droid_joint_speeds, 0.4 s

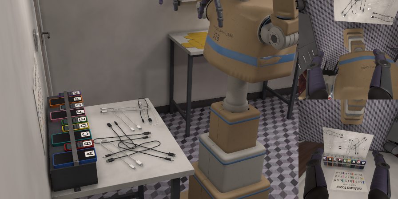R joints 166 -16 -146 64 -44 97 83, 339 -74 589, 0 0 -100, 0 100 0, 126, tips 0 -74 146, 0 74 147. L joints 170 6 -118 94 -73 77 -101, 256 126 559, 0 0 -100, 0 -100 0, 126, tips 0 75 146, 0 -74 147. Torso joints 617. Base. Camera 957 1263 870, -33 -84 -44, -93 37 -2

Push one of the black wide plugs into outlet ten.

[0.01, 0.00, 0.01, 0.01, -0.01, 0.00, 0.00, 0.00, 0.000, 0.000, 0.000, 0.000, 0.000, 0.000, 0.00, 0.01, 0.01, 0.01, 0.00, 0.00, 0.01, 0.00, 0.000, 0.000, 0.000, 0.000, 0.000, 0.000, 0.000, 0.206, -0.091, 0.403]
